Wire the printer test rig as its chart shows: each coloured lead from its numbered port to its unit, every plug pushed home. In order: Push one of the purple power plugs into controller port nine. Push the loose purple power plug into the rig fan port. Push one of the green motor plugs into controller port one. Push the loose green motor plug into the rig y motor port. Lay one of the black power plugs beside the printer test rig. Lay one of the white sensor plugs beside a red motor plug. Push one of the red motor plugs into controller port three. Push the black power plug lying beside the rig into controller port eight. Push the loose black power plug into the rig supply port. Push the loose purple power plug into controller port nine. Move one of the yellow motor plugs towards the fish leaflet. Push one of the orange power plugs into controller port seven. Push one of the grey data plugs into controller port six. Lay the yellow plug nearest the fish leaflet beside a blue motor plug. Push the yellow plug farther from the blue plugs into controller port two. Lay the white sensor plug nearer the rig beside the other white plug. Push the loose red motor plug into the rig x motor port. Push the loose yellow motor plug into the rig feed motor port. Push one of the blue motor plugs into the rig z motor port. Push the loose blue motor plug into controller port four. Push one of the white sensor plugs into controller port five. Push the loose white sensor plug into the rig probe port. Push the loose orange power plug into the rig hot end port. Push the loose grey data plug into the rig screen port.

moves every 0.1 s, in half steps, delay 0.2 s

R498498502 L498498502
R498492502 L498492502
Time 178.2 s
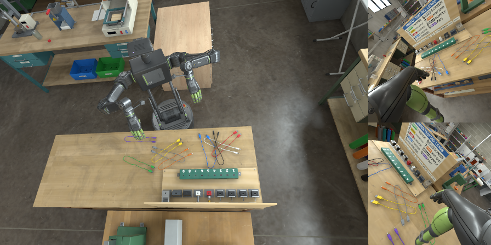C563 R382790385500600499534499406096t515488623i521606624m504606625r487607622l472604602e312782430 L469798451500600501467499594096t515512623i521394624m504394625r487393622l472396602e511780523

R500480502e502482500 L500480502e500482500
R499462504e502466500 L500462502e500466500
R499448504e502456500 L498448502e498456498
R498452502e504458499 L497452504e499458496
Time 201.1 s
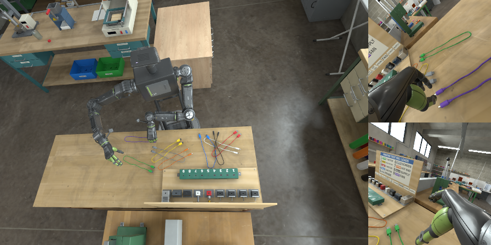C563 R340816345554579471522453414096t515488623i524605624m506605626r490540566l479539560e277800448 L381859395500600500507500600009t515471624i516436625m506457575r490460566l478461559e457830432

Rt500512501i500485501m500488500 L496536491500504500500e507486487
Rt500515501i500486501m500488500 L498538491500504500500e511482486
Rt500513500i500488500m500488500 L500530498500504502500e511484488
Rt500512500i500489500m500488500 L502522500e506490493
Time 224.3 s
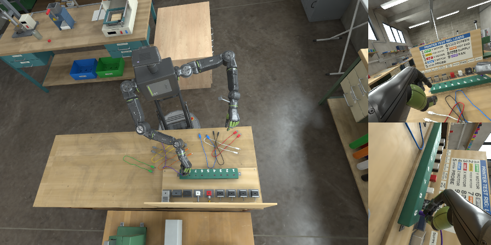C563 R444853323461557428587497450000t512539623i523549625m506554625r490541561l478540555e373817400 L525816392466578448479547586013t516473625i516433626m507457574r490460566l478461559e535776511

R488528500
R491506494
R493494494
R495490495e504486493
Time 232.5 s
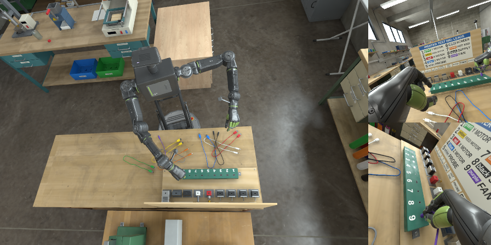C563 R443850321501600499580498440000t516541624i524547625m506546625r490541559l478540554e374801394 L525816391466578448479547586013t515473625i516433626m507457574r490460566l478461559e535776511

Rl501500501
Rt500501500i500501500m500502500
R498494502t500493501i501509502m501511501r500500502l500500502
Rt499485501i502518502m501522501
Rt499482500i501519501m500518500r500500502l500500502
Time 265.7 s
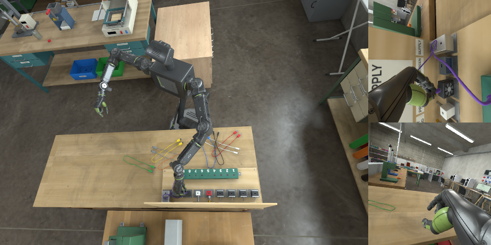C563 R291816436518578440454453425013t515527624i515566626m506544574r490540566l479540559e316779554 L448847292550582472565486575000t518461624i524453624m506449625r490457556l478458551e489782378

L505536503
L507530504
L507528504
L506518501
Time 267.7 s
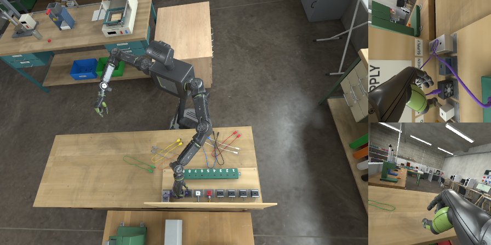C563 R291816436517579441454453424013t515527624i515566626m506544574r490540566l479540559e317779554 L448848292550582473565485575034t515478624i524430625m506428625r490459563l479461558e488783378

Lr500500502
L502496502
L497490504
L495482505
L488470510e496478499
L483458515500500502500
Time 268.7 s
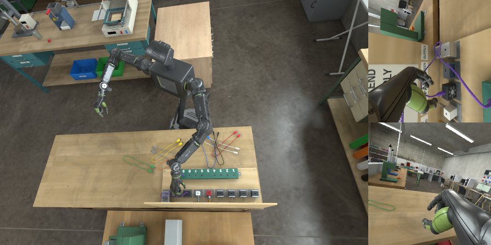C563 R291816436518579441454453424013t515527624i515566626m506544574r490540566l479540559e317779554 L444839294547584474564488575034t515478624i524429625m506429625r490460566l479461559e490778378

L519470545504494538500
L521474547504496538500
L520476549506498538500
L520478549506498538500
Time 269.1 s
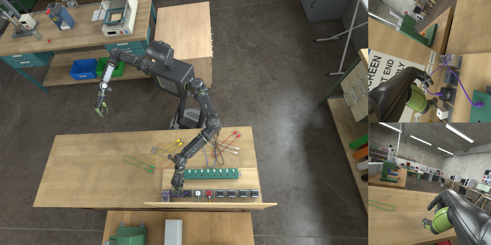C563 R291816436518578441454453424013t515527624i515566626m506544574r490540566l479540559e317779554 L444832302524595479562502579034t515478624i524429625m506429625r490460566l479461559e505776382

L520478549504500540500
L522478550504500540500
L523476548504502540500
L520478549502504537500
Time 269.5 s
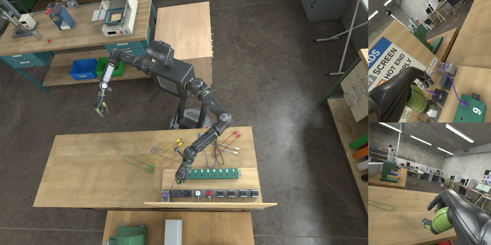C563 R291816435518579441454453424013t515527624i515566626m506544574r490540566l479540559e316779554 L447826314492598482558519580034t515478624i524429625m506429625r490460566l479461559e526778393

L520478549501506537500
L520480549502506537500
L520480549502508539500
L518480549501508537500
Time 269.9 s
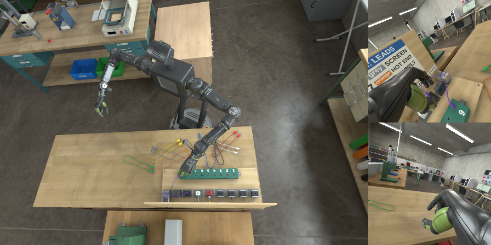C563 R291816436517579441454453424013t515527624i515566626m506544574r490540566l479540559e316779553 L450822325465592484552533578034t515478624i524429625m506429625r490460566l479461559e538780404

L518478549500506531500
L517478546499506522500
L510486531500504512500
hold
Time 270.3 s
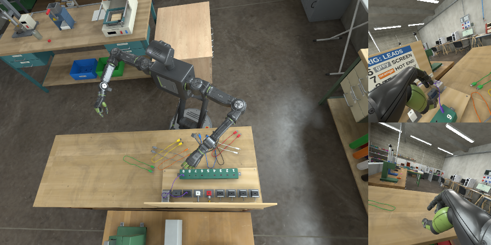C563 R291816435517579441454453424013t515527624i515566626m506544574r490540566l479540559e316779553 L454817335443581487546545576034t515478624i524429625m506429625r490460566l479461559e546779414

hold
hold
hold
hold
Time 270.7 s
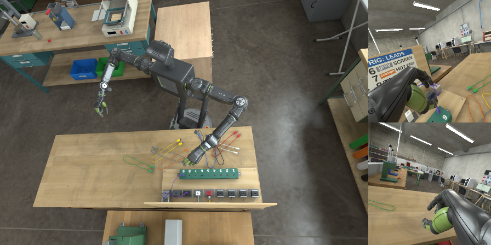C563 R291816436517579441454453424013t515527624i515566626m506544574r490540566l479540559e316779553 L454816337440579487546547576034t515478624i524429625m506429625r490460566l479461559e547779415

L500498502500500502500
hold
hold
hold
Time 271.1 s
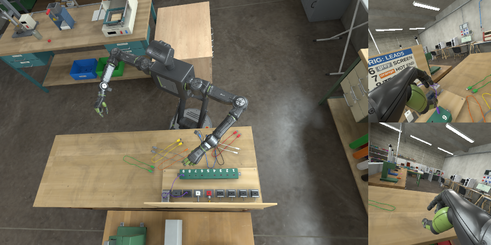C563 R291816436517579441454453424013t515527624i515566626m506544574r490540566l479540559e316779553 L454816337440579487545547576034t515478624i524429625m506429625r490460566l479461559e546779415

B500502504
B498507515
B496514532
B494520547
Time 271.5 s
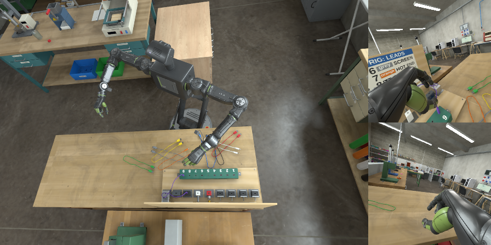C563 R292816433519578441455453424013t515527624i515566626m506544574r490540566l479540559e316779551 L457816337440579486544547576034t515478624i524429625m506429625r490460566l479461559e549779417

B492526559
B491529566
B491530569
B491529568
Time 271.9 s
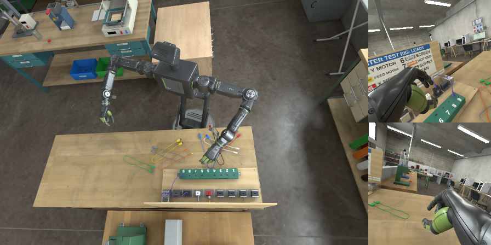C563 R316816407528579445469453417013t515527624i515566626m506544574r490540566l479540559e319779528 L494816340443578476531547583034t515478624i524429625m506429625r490460566l479461559e571779434

B492527562
B493522551
B495516536
B498509520
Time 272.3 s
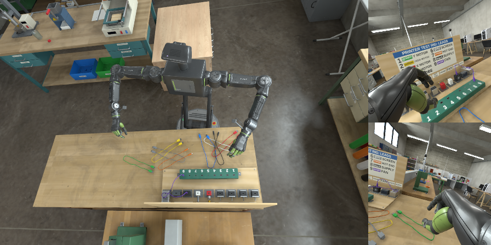C563 R343816386537579450483453413013t515527624i515566626m506544574r490540566l479540559e325779508 L530816350447578467516547587034t515478624i524429625m506429625r490460566l479461559e587779452

B500504510
B501507515
B502514531
B503522547
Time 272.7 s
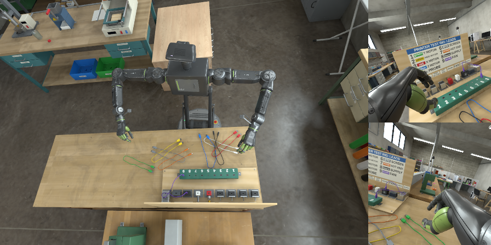C563 R353816379540579453488453412013t515527624i515566626m506544574r490540566l479540559e329779498 L541816355449578464511547587034t515478624i524429625m506429625r490460566l479461559e595779462

B503528559
B503533566
B503533569
B503531566
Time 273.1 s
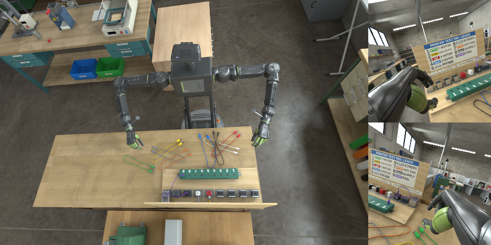C563 R386816359548579460504453412013t515527624i515566626m506544574r490540566l479540559e341779471 L576816367457579456496547588034t515478624i524429625m506429625r490460566l479461559e610779484

B503527559
B502522547
B502515532
B501507515
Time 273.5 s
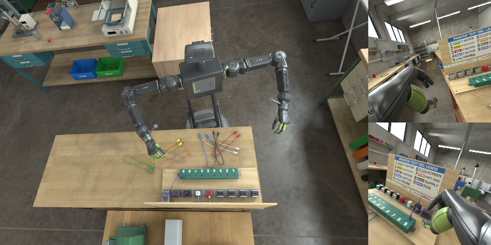C563 R419816346553579468518453414013t515527624i515566626m506544574r490540566l479540559e355779452 L605816385464578449482547586034t515478624i524429625m506429625r490460566l479461559e619779503

hold
hold
hold
hold
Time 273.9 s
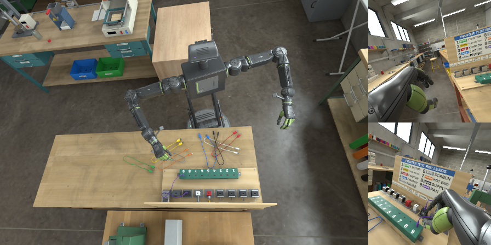C563 R428816344554579471522453414013t515527624i515566626m506544574r490540566l479540559e361779445 L612816391466578448478547585034t515478624i524429625m506429625r490460566l479461559e622779511

hold
hold
hold
hold
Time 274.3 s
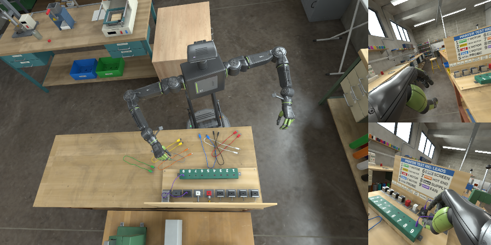C563 R427816344554579471522453414013t515527624i515566626m506544574r490540566l479540559e361779445 L612816390466578448478547585034t515478624i524429625m506429625r490460566l479461559e621779511

hold
R482510498504504499500
R462522496511510498500
R438532493515516497500
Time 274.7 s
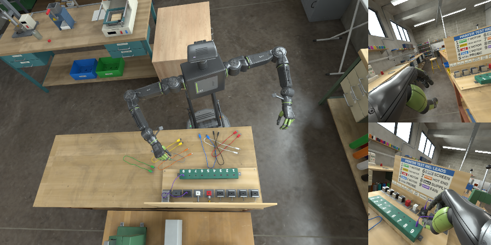C563 R427816344555579471521453414013t515527624i515566626m506544574r490540566l479540559e361779445 L612816390466578448478547585034t515478624i524429625m506429625r490460566l479461559e622779511

R422538490518520493500
R413540488520520492500
R409538487520520492500
R409534487518522492500
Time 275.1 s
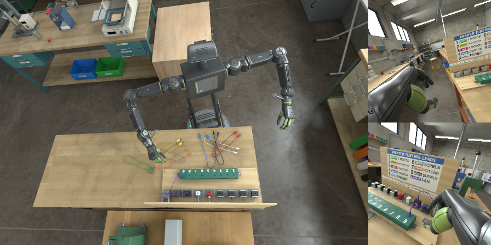C563 R413824342554580474509463407013t515527624i515566626m506544574r490540566l479540559e361779446 L612816390466578448478547585034t515478624i524429625m506429625r490460566l479461559e622779511

R411534488518522492500
R413538488518522492500
R417544489517522489500
R422552490515522489500
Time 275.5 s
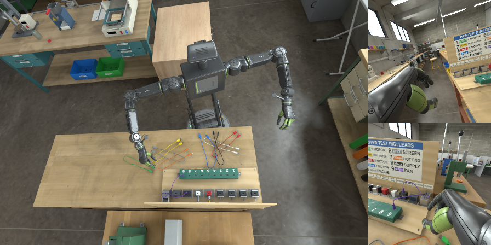C563 R394831339556580476492477403013t515527624i515566626m506544574r490540566l479540559e361779446 L612816390466578448478547585034t515478624i524429625m506429625r490460566l479461559e622779511

R430558492515522489500
R454548495512516492500
R476532499507510495500
R486522499503508496500
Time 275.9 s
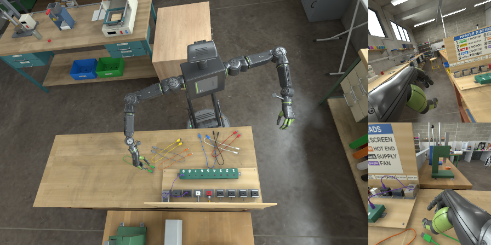C563 R378843336559577476475490404013t515527624i515566626m506544574r490540566l479540559e362781441 L611816390466578448478547585034t515478624i524429625m506429625r490460566l479461559e622779511

R488522500502506498500
R488522500505506497500
R485522501505506497500
R485526501503508495500
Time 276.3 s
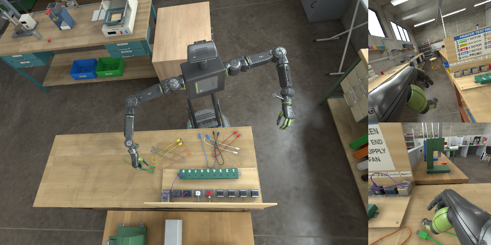C563 R375849335560576476470494405013t515527624i515566626m506544574r490540566l479540559e364782438 L612816390466578448478547585034t515478624i524429625m506429625r490460566l479461559e622779511

R490538500504510493500
R491546502506510493500
R495528503503506496500
R500506502
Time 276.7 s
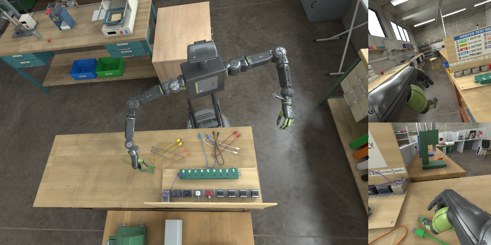C563 R372856335562574475464499407013t515527624i515566626m506544574r490540566l479540559e365787436 L612816390466578448478547585034t515478624i524429625m506429625r490460566l479461559e622779511

hold
hold
R516514491
R528530483500502500500e511534488
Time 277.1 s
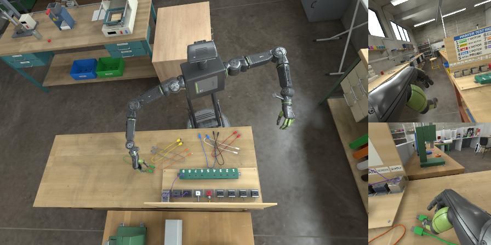C563 R372859335562574475463500407013t515527624i515566626m506544574r490540566l479540559e365790436 L611816390466578448478547585034t515478624i524429625m506429625r490460566l479461559e622779511

R523536486e512540492
R507532497e510532500
R502522502e506524499
R501516504e505518497
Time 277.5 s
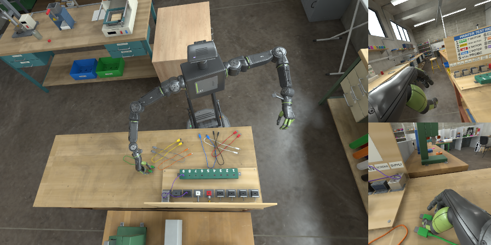C563 R376866332562574474462500408013t515527624i515566626m506544574r490540566l479540559e367797434 L612816390466578448478547585034t515478624i524429625m506429625r490460566l479461559e622779511

R500508502e504510499
Re502504500
hold
hold
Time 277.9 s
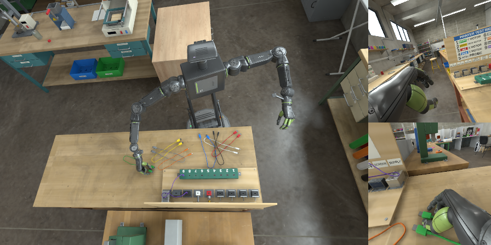C563 R376868332562574474462500408013t515527624i515566626m506544574r490540566l479540559e368800433 L612816390466578448478547585034t515478624i524429625m506429625r490460566l479461559e622779511

R502500502t499505500i500494500
R502502502
Rt499505500i500494500
Rt499505500i500493500e502508502
R500502500t499505500i501493500
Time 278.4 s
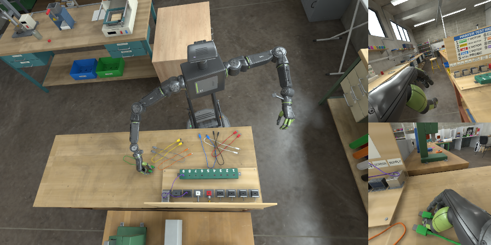C563 R376868333562574474462500408007t516530625i515562626m506544574r490540566l479540559e368800434 L612816390466578448478547585034t515478624i524429625m506429625r490460566l479461559e622779511

R500502502502500500500t500504499i501495499
Rt500510496i502490496m500500499r500500499l500500499e501508504
Rt501517494i503484493m500500497r500500497l500500497
Rt501519494i503483493
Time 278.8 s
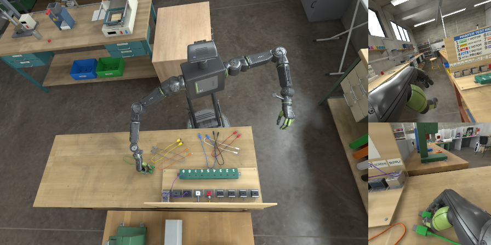C563 R376868332562574474462500408005t516531625i516559627m506544574r490540566l479540559e368800434 L612816390466578448478547585034t515478624i524429625m506429625r490460566l479461559e622779511

Ri502483493m500500497r500500497
R500496500i502483493m500500497r500500497l501501498
R500490500m500500497l501501498e499502506
R500482500t501516495i503485495m500500497r500500497l501501498e496498509
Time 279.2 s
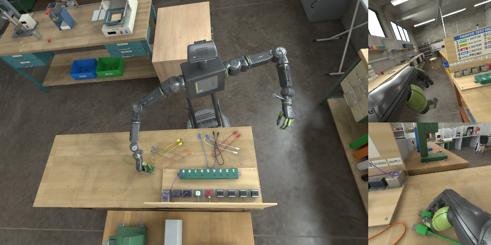C563 R376868333562574475462501408003t516532625i516558626m506544570r490540562l479540556e368801434 L612816390466578448478547585034t515478624i524429625m506429625r490460566l479461559e622779511

R502474502t500510497i501491497m500500497r500500497l500500498e492486507
R500462502t500509497i501492497m500500497l500500498e490478508
R500460502m500500497r500501498l500500498
R502474502
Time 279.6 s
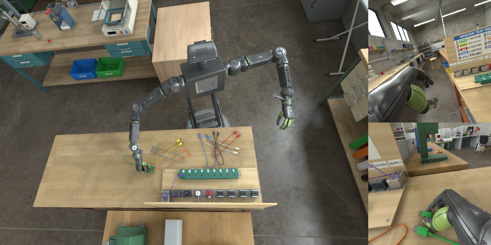C563 R376865333562574475462501408004t516532625i516558626m506544567r491540559l479541553e367799436 L611816390466578448478547585034t515478624i524429625m506429625r490460566l479461559e622779511

Rt501509498m500501498l500501499
Rr499502499
hold
hold
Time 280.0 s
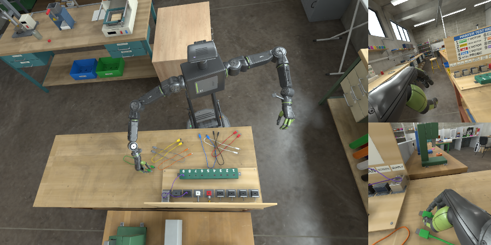C563 R376860333562575475462501408004t515532624i516559626m506545564r491541557l479541552e366797437 L612816390466578448478547585034t515478624i524429625m506429625r490460566l479461559e622779511

hold
R500496500
hold
hold
R500498502
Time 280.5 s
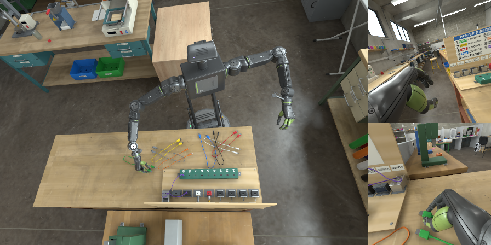C563 R376860332562574475462501408004t516532625i516559626m506545564r490542557l478542551e366797436 L612816390466578448478547585034t515478624i524429625m506429625r490460566l479461559e621779511

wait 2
R502480509501494504500t502512496i502489496
R505458517502488509500t502513496i502488496
R505438526503482515500r500501499
R506426532505478517500t501514496i502486496m500500499
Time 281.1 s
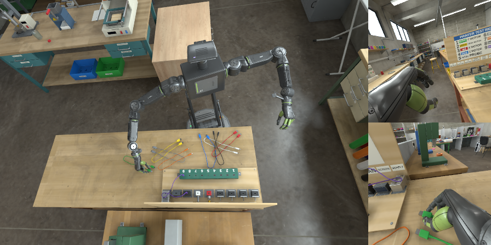C563 R376859333561575476463501407004t516532625i516558625m506545564r490542557l478542551e366796437 L611816390466578448478547585034t515478624i524429625m506429625r490460566l479461559e621779511

R507410536506476520500t502516495i503484494
R511402537504476519500t502519494i504481493
R511396535504474519500t502521492i504479491
R512394533505474517500t502523491i503477490
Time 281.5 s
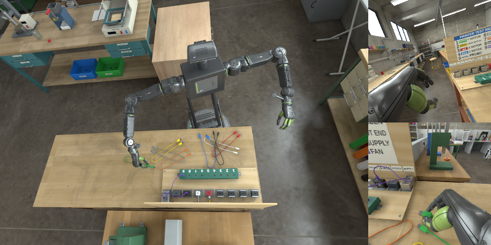C563 R377844339554583487477500403004t516533624i516559626m506545563r490543556l478542551e363781440 L611816390466578448478547585034t515478624i524429625m506429625r490460566l479461559e622779511

R510392529502474519500t503525490i501474488
R511394527500474518500t505525490
R511394525500476518500e507450516
R512392523500476518500e510452512
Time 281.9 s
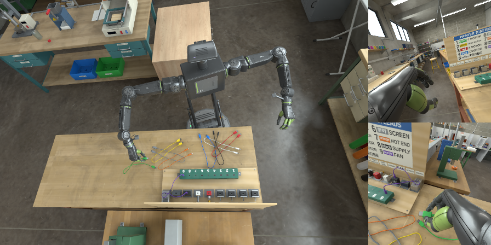C563 R379820347541591499498500400003t515534624i516558626m506545563r490543556l478542551e363763447 L612816390466578448478547585034t515478624i524429625m506429625r490460566l479461559e622779511

R512392523498474518500e511458508
R512394521498474518500e511462504
R512392519496476520500t503522492i504478491l500500499e514458501
R512394519496476520500t502515495i503485494e518454500
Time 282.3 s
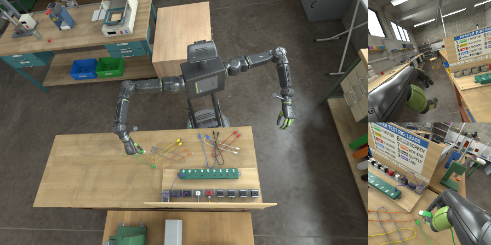C563 R381797352527596505516500401003t516534624i516558626m506545562r490543556l478542551e365753449 L612816390466578448478547585034t515478624i524429625m506429625r490460566l479461559e622779511

R515394517494476517500t502511497i502488496e521452496
R515392515494476517500e526450493
R515392515492474517500e530448492
R516394513492474517500
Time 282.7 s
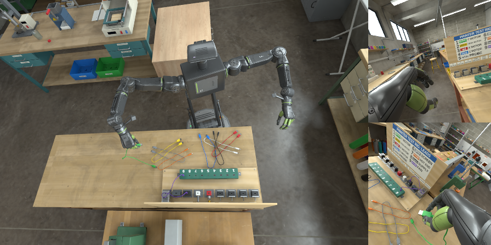C563 R383775356513599504533500406004t517533624i516559626m506545563r490543556l478542551e369743448 L612816390466578448478547585034t515478624i524429625m506429625r490460566l479461559e622779511

R518394512492476517500
R519394508490476516500
R521394506489476516500
R524396503489476516500
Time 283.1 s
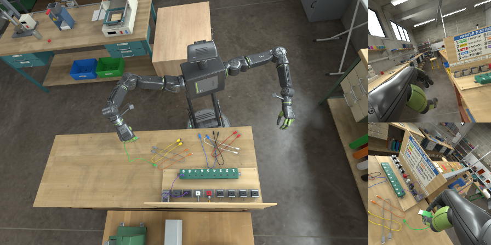C563 R385755358501600501549500413004t517533625i516559626m506545563r490543556l478542550e375734446 L612816390466578448478547585034t515478624i524429625m506429625r490460566l479461559e622779511

R536400501489476516500e547464463
R549408498489476516500t500514496i502486495e547472463
R566426495487476514500e541476470
R585444495487476514500t500512496i502487496e533482478
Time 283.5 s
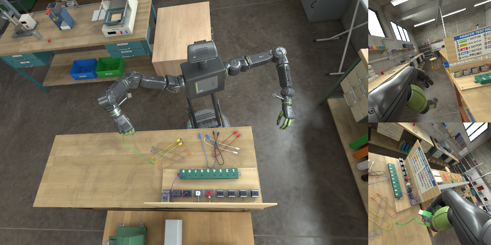C563 R391732358489599491564500423004t517533625i516559626m506545563r490543556l478542550e385725440 L612816390466578448478547585034t515478624i524429625m506429625r490460566l479461559e622779511

R595468493485476513500e519492488
R602486493485476511500e511494496
R604500493483476511500t500513496i502486495
R603506495484474509500t501516495i503483494e503500495
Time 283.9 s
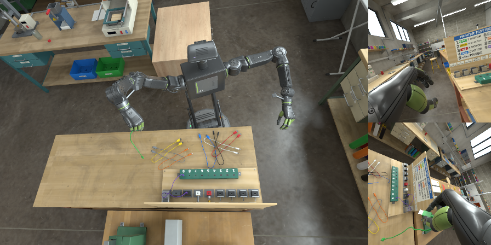C563 R411720356481595477578500437004t517533624i516559626m506545562r490543556l478542550e393721435 L612816390466578448478547585034t515478624i524429625m506429625r490460566l479461559e622779511

R603510497484474509500t501519493i503481492e502504488
R603514497482476508500t501521493i503479491e506500489
R603516497482476507500t502523491i504477489e511496494
R602518499482476507500t502526490i505475489
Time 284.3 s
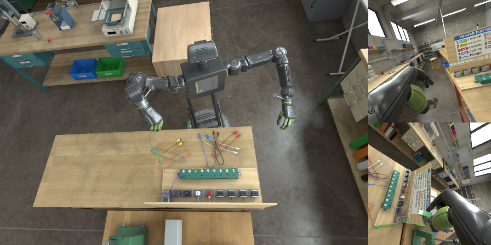C563 R431721354479591464587501451004t517533624i517558626m506545563r490543556l478542550e394721434 L612816390466578448478547585034t515478624i524429625m506429625r490460566l479461559e622779511

R602518501481474504500
R598520500481474504500e512502480
R588518500481476504500e510508473
R576518499481476502500
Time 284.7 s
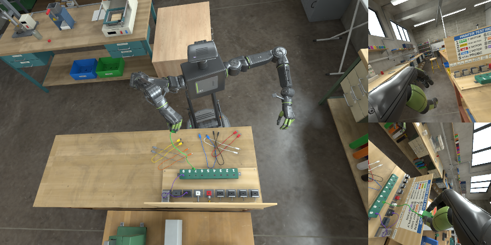C563 R456725352482583447595500470003t517533624i516558626m506545563r490543556l478542550e398720430 L612816390466578448478547585034t515478624i524429625m506429625r490460566l479461559e621779511

R563516501481474502500
R551512502481476502500
R538508504484480501500t501518493i504481492
R526506503488484500500t500511497i502488496
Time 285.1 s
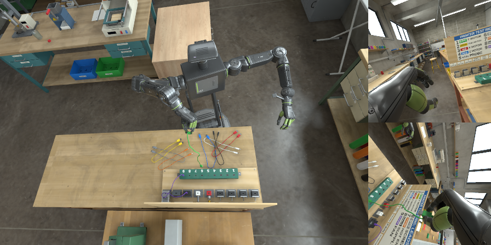C563 R473729351491574433599501487003t517534624i516558626m506545563r490543556l478542550e399721426 L612816390466578448478547585034t515478624i524429625m506429625r490460566l479461559e621779511

R510502502
Ri500487495
R498498502498498498500t501513496
hold
